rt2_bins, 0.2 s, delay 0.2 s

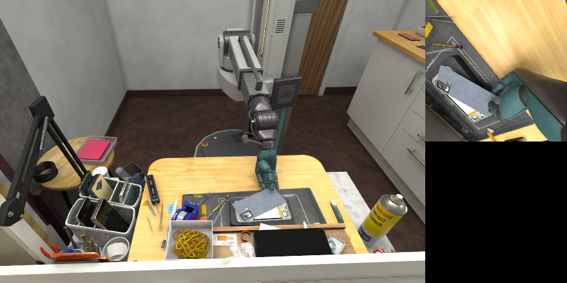R 182 755 41, 3 95 -31, 6 -31 -95, 18, tips 16 35 120, 22 69 123, 4 66 122, -13 71 119, -29 79 107. Camera 505 1200 683, -20 -74 -64, -96 27 0

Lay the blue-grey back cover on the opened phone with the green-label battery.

0 127 113 138 128 128 128 188 128 127 129 128 128 128 127 129 128 128 126 128 129 127 128
